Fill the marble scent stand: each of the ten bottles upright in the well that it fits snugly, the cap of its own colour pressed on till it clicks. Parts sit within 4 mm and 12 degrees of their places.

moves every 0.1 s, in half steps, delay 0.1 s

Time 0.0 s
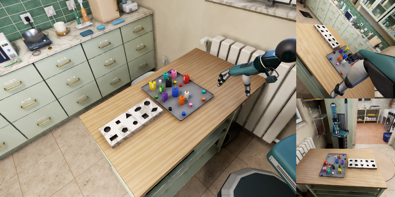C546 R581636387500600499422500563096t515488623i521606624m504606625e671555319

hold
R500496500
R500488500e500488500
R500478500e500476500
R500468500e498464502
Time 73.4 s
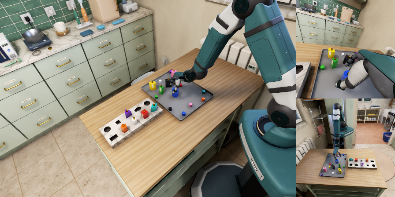C546 R526678443459591497493501600036t515511625i515582626m507544574e572550377

R505504507502508498500
R494504499
hold
hold
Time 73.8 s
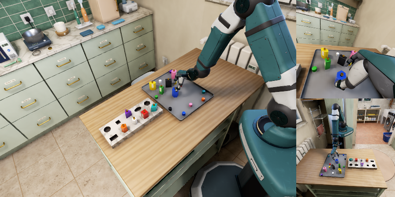C546 R528678445460591498495500600036t515511625i515582626m507544574e573551379

hold
R480514486t500504500i500495500
R480528488
R480534488i500495500
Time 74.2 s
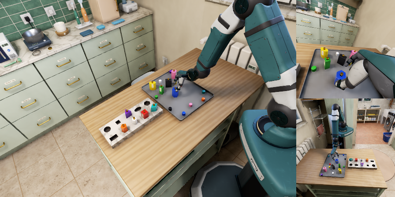C546 R528681445460591498495500600032t515514625i515578626m507544574e572552380

R480534488t500504500i500494500
R480526486t500504500i500494500
R480516486t500504500i500494500
R482508486t500506500i500494500
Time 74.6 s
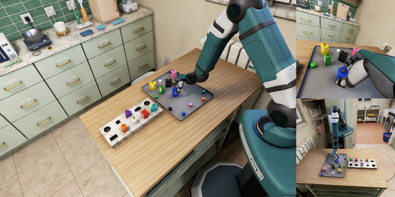C546 R528686445460591498495500600024t515518625i515572626m507544574e570556384

R482504486i500494500
Rt500506500i500494500
Rt500502499i500498499
Rt500506498i501494498m500500499
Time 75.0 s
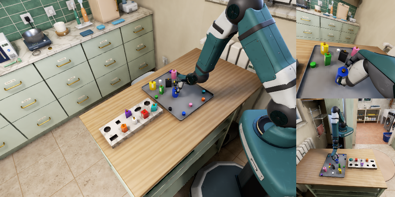C546 R528686445460591498495500600019t515522625i515568626m507544574e570556384

R480502486500500498500t500507498m500500497
R480502486502494492500
R478504488501486484500m500500497
R478504488502480480500m500500497
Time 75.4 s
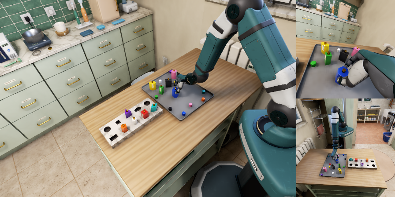C546 R528687445464593496490500599018t515523624i515567625m507544571e570556384

R478502488504478478500m500500497
R476502485506476479500
R476502485506476479500t500506499m500500498
R476504485506476479500
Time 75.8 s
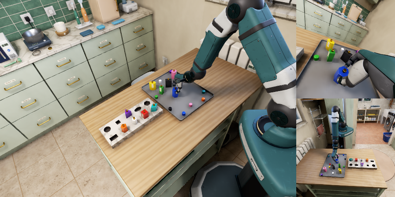C546 R528687445481598495471500596018t516523624i515567625m507544567e570555383

R476504485506476479500
R477502483506478481500
R479504484507480485500
R478508486506488491500
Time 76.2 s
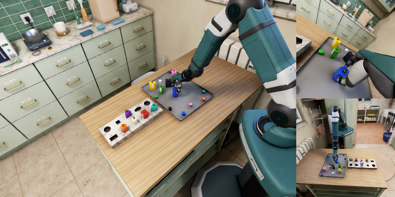C546 R528687445492600496457500590018t516523624i515567625m507544567e569555382

R480510486
R480512486
R481508484
R477492483
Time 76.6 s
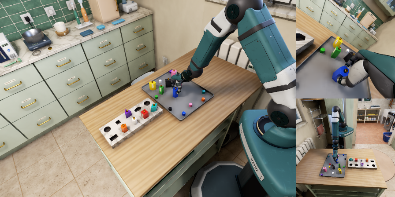C546 R528688445493600497455500589018t516523624i515567625m507544567e569556383

R471472480500500498500
R452460472500496498500
R432458462502490498500
R404464450502484498500
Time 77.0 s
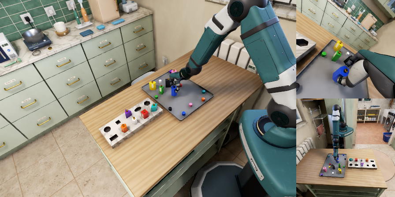C546 R523681443493600496451500587018t515523624i515568625m507544567e569552378

R381472440502480498500
R373484432500478498500
R374492428500480498500
R381498432500482498500
